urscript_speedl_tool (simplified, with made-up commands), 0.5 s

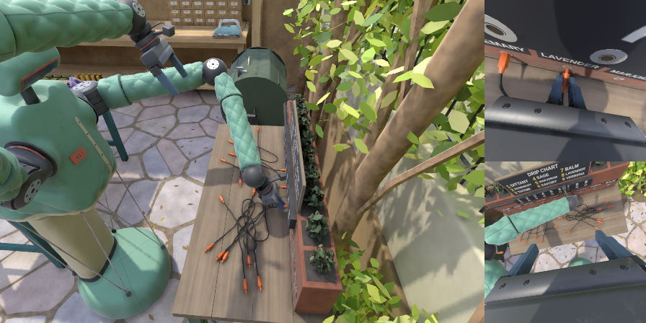R -198 380 770, 50 87 -4, -8 0 -100, 110. L 161 907 701, 59 81 -5, -8 0 -100, 13. Base. Camera 1761, -1 68 73, 100 1 0

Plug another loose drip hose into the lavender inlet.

right: speedl(in_tool([-0.002, -0.001, -0.002, 0.00, 0.00, 0.00]), a=5)
right: rq_move(0)
left: speedl(in_tool([0.028, 0.000, 0.017, 0.00, -0.03, 0.00]), a=5)
left: rq_move(254)
set_base([0.000, 0.000, 0.000])
